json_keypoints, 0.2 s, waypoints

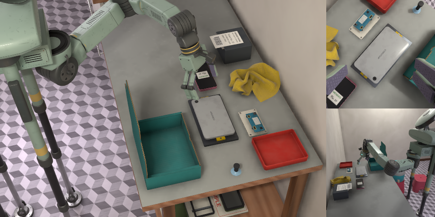R 697 -201 140, 23 -29 -93, -78 -62 0, 120. Base. Camera 329 -1313 1303, 13 67 -73, 97 -24 -5
{"arm": {"points": [669.0, -166.7, 251.2, 751.2, -157.4, 139.7, 641.8, -244.7, 139.5]}, "base": [0.0, 0.0, 0.000]}

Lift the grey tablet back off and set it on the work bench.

{"arm": {"points": [683.6, -165.6, 235.2, 761.8, -160.6, 120.5, 640.7, -230.9, 120.3]}}
